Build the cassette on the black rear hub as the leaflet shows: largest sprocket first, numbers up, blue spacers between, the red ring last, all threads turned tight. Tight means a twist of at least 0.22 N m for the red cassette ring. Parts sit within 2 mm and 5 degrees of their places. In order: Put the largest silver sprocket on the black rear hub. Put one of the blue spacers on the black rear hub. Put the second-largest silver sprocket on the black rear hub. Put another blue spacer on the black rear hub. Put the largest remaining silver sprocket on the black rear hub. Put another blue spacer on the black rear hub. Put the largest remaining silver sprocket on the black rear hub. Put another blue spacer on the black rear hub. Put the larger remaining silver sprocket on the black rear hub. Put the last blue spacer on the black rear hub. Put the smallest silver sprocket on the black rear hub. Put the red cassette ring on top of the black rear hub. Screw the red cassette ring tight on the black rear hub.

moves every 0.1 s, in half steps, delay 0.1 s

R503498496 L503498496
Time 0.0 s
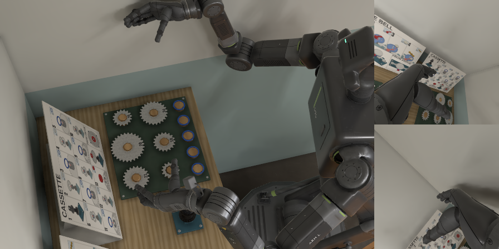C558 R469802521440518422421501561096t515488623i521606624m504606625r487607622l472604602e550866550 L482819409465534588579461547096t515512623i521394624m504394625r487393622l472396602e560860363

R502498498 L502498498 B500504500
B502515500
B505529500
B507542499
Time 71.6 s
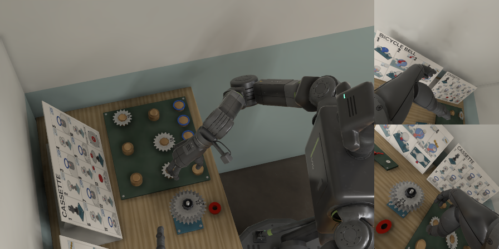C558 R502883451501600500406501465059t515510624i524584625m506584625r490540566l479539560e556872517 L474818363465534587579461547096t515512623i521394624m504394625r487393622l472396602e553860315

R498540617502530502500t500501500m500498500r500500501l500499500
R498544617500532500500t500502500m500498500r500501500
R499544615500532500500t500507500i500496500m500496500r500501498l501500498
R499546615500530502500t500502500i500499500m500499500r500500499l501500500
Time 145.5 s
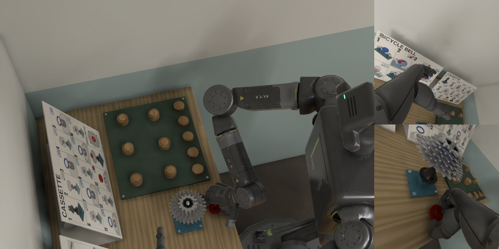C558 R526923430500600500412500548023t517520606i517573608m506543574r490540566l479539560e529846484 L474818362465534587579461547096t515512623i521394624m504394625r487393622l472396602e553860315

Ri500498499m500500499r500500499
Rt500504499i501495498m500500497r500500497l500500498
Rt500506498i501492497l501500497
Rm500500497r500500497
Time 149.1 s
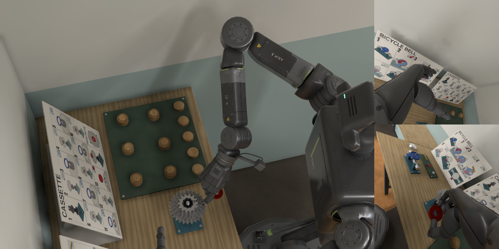C558 R525890430501600501441501419023t517520607i517571608m506545564r490543557l478542552e539803513 L474819362465534587579461547096t515512623i521394624m504394625r487393622l472396602e553860315

R489480494500458500500t500507498i501493498e525488532
R487482494502458500500r500500499e520492527
R483484489502456500500i501494498e514506526
R480486487500456500500
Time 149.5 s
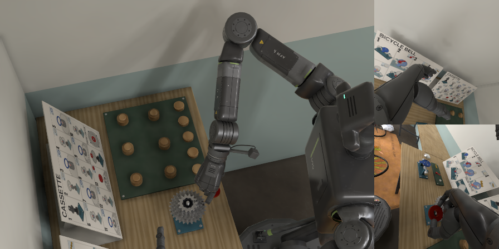C558 R522886429501600502468502405023t517520608i517571608m506545563r490543556l478542551e541801515 L474818362465534587579461547096t515512623i521394624m504394625r487393622l472396602e553860315

R478490484500456500500t501506498
R478492484500456500500
R478494484500454500500
R474496486500456500500t500506498
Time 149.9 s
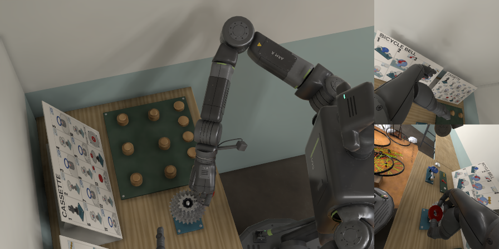C558 R517884426501600502496502400023t518520608i517571608m506545563r490543556l478542551e538807514 L474818362465534587579461547096t515512623i521394624m504394625r487393622l472396602e553860315

R468500483500456500500
R461502480500458500500
R453504475500470500500
R449508476e487528480
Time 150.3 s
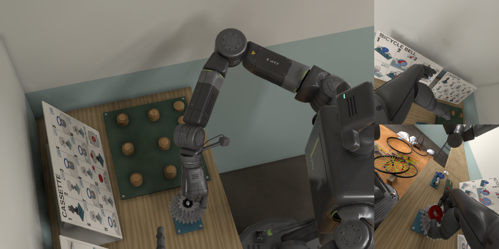C558 R511883424501600502520502402023t518520608i517571608m506545563r490543556l478542551e535815511 L474818362465534587579461547096t515512623i521394624m504394625r487393622l472396602e553860315

R459514479e493520491
R474518486e498518500
R489514492e504512511
hold
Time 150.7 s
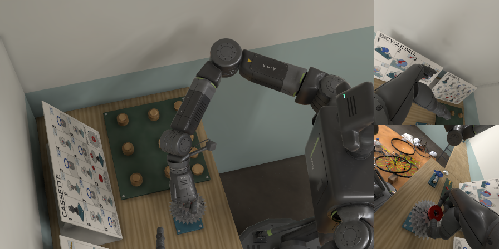C558 R503886421501600502523502403023t518520608i517571608m506545563r490543556l478542551e531819504 L474818362465534587579461547096t515512623i521394624m504394625r487393622l472396602e553860315

hold
hold
hold
R501502496506500501500
R499502494514500498500
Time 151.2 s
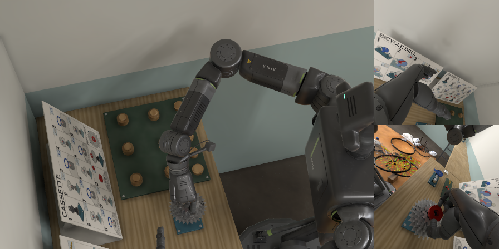C558 R503886421500600502523502403023t518520608i517571608m506545563r490543556l478542551e531818503 L474818362465534587579461547096t515512623i521394624m504394625r487393622l472396602e553860315

R499504494516500498500
R499506494512500498500
R502510498
R502510498
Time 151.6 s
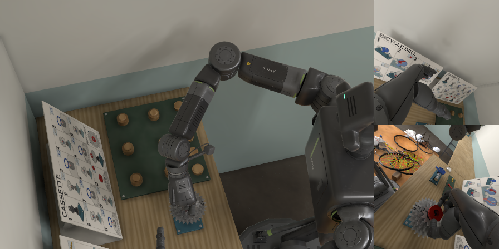C558 R503887420501599510523510403023t518520608i517571608m506545563r490543556l478542551e530817499 L474818362465534588579461547096t515512623i521394624m504394625r487393622l472396602e553860315

R502510498
R503510496
R503510496
R503508496
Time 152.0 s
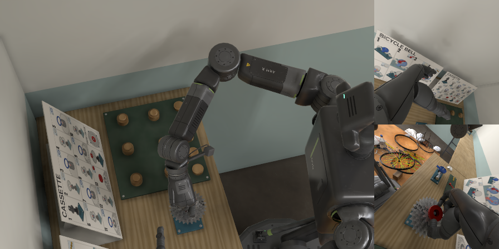C558 R503888421501599511523510403023t518520608i517571608m506545563r490543556l478542551e530817499 L474818362465534587579461547096t515512623i521394624m504394625r487393622l472396602e553860315

R503506496
R503500496 L505502497
hold
L503502496
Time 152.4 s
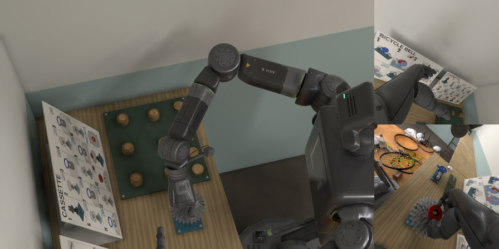C558 R503889421501599511523510403023t518520608i517571608m506545563r490543556l478542551e530818499 L474818362465534587579461547096t515512623i521394624m504394625r487393622l472396602e553860315

hold
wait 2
R504502501488510502500
R505502505479522505500t500505498i500496499
R505502505481544505500t500502500i500499500
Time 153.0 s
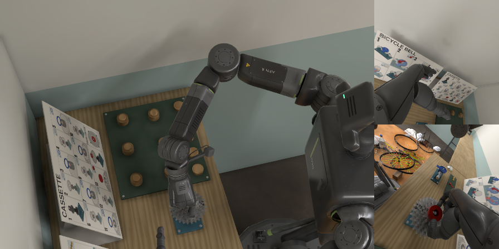C558 R503889421501600506520506402023t517520607i517571608m506545563r490543556l478542551e531819504 L474818362465534588579461547096t515512623i521394624m504394625r487393622l472396602e553860315

R506502503491562505500t501499501i500500499e529450551
R504502499498572502500i500499499
R502502498500566500500e520404501
R501502496500552500500t500501500
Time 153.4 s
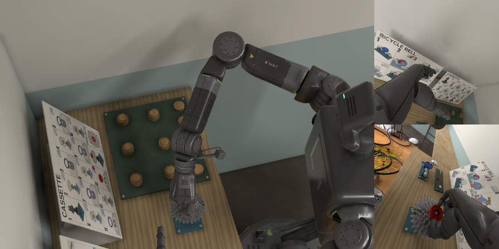C558 R503889421499600500487500401024t517520608i517573608m506545563r490543556l478542551e533810506 L474818362465534587579461547096t515512623i521394624m504394625r487393622l472396602e553860314

R500504498500542500500t500501500
R502504498500538500500e515444484
R504502499500536498500i500498500e511478508
R506504499500538498500t501501500
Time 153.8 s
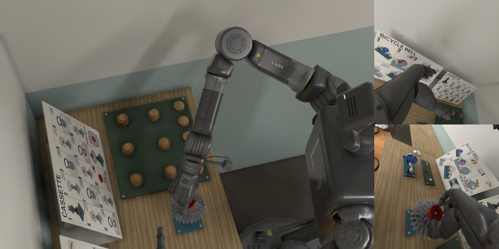C558 R503889421500600500456500410024t517520608i517572608m506545563r490543556l478542551e535794497 L474818362465534588579461547096t515512623i521394624m504394625r487393622l472396602e553860315

R506504499500546500500e501554557
R504506501500566500500
R500504500500588500500
R500504502500606500500i501497500
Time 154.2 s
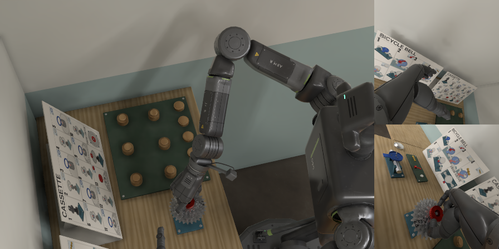C558 R504889421500600500428500430023t518520608i517573608m506545563r490543556l478542551e533804502 L474818362465534587579461547096t515512623i521394624m504394625r487393622l472396602e553860315

R500504498502618500500i501496500e478534460
R502504498502624500500
R502504498502622500500t499498500i499498500e479516428
R504504499502598500500t498494500i499502500
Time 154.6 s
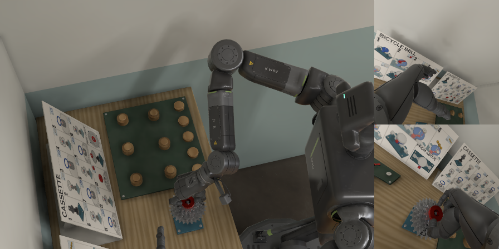C558 R503889421500600499401500488023t518520608i517572608m506545563r490543556l478542551e529808493 L474818362465534587579461547096t515512623i521394624m504394625r487393622l472396602e553860315

R504504499502562500500i499503499
R504504499502496498500t500497500i499504500
R502502500502432498500i499503500e517486586
R502500500500388500500t500501499m500499504r500499502l500499501e530478622
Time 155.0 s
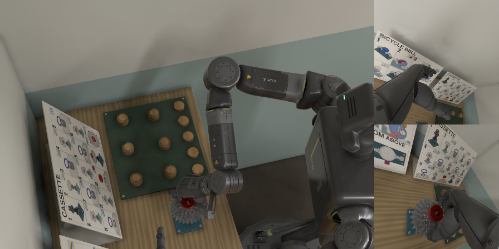C558 R503889421500600500403500524030t517515608i516575608m506545563r490543556l478542551e528810486 L474818362465534588579461547096t515512623i521394624m504394625r487393622l472396602e553860315

R502500498500372500500i500501500m500500506r500498506l501498505
R503500496500378500500t499501499m500500506r500499505l500499504e539484613
R503500496500386500500m500500506r500499503l500499503e538472585
R503500494498400500500t500501500m500499505r500500502l500500502
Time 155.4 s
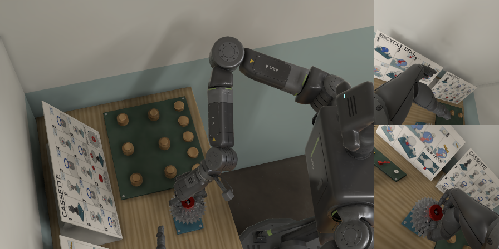C558 R503889422501600501410501457029t517516607i516576608m506544569r490541561l478540555e531807499 L474818363465534587579461547096t515512623i521394624m504394625r487393622l472396602e553860315

R501498494498424502500r500500502e524454526
R501500496498446502500r500500502l501500502e519448505
R500500498500460502500m500500501r500500502
R500500498500462500500r500500502l500500502e511478508
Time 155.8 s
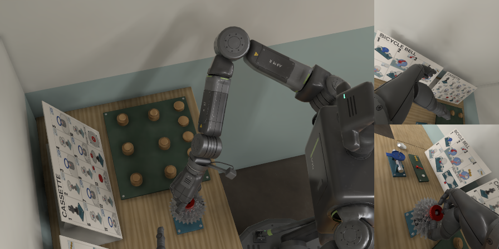C558 R504889421500600500447500415028t517517607i516577608m506543573r490541563l478540557e535796500 L474818362465534587579461547096t515512623i521394624m504394625r487393622l472396602e553860314

R499500496500462500500r500500502l500500502
R501502496500462500500
R505504497500452500500r500499501e501620585
R504502499500438500500e504644582
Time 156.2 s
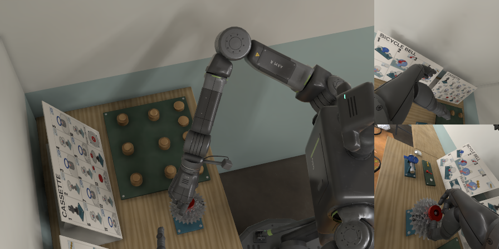C558 R503889421500600500466500406028t517517607i516577608m506543574r490541565l478539559e534799501 L474818362465534587579461547096t515512623i521394624m504394625r487393622l472396602e553860315

R504502501500426500500e503648557 Le484492514
R504502501500428500500t500505499i500495500e502614525
R503506496500442502500t500506499i501495499m500500499l501500499
R503506494500476502500t500502500i500499500m500500501l501500500
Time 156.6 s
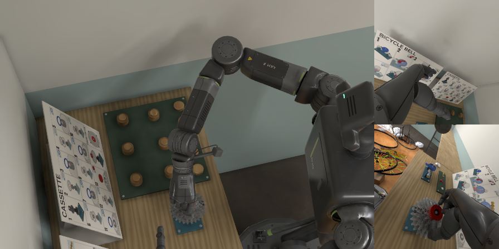C558 R503889421500600500507500400026t517518607i516575608m506543574r490540566l478539559e533823508 L474818363465534587579461547096t515512623i521394624m504394625r487393622l472396602e553860315

R503506496500526500500t500501500i501497499m500501500e515486533
R502506498502564500500t500502499i501496499m500500498r500500498l500500499
R502504500500580500500l500500498e523430538
R502502498500574500500t501503499m500500497r500500498
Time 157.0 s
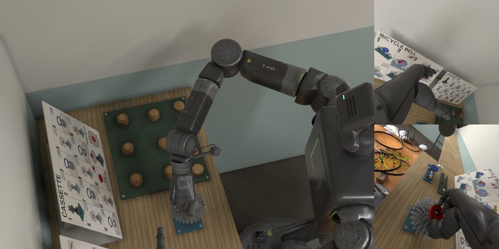C558 R503890421500600500494500400022t516521606i517573607m506544573r490540565l479540559e534818509 L474818362465534587579461547096t515512623i521394624m504394625r487393622l472396602e553860315

R504502499500568500500i500495499m500500497r500501498l500500498e516444517
R505504497500564500500t500504500i500493499r500501498l500500498e514484524
R507504497500566500500t500505499i500492498m500500497r500500497l500500498e513534534
R505506497500576500500t501506499i501492498m500500497r500500497l500501498e508578538 Le484496514
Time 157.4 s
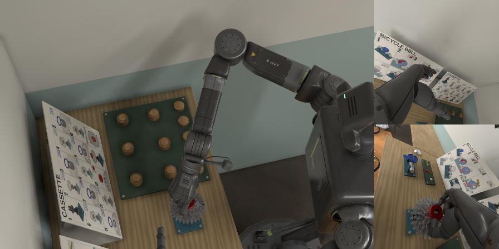C558 R503890421500600500452500412022t516521606i517573608m506544569r490541562l479540556e534813509 L474818362465534588579461547096t515512623i521394624m504394625r487393622l472396602e553860315

R502506498500588500500m500500497l500501498e504586525
R502504498500604500500m500500497r500501497l501501498 L503500496
R503504496500616500500m500500497l500501498
R503504496500626500500t500505499i501493498m500501498r500501498l500501498
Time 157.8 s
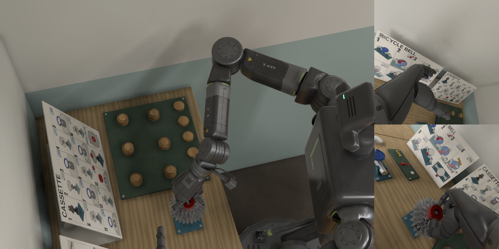C558 R503890421500600500411500454022t517521606i517573608m506544565r490541559l479541553e531825504 L474818363465534587579461547096t515512623i521394624m504394625r487393622l472396602e553860315

R503504496500628500500m500501498e474516417
R503504496502608500500t500502500i500497499m500501500
R502504498504574501500t501500500i500500501m500499501r500500501l500499501
R502504498502510500500t501499500i500501500e504500515
